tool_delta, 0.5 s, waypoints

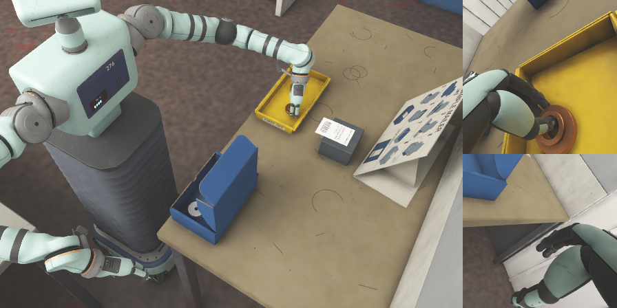R -253 1020 326, 7 100 -1, 100 -7 -5, 62, tips 13 2 105, 18 76 106, 4 77 105. L 231 1145 975, 0 100 2, 5 -2 100, 9, tips 13 -30 103, 18 -51 104, 3 -52 104. Base. Camera 2063, 0 83 56, 100 0 0

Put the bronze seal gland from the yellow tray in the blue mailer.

R500500500500500500501t500500500i500500500m500500500 L500501492499500500491t501488496i499510497m501504499 B500500500
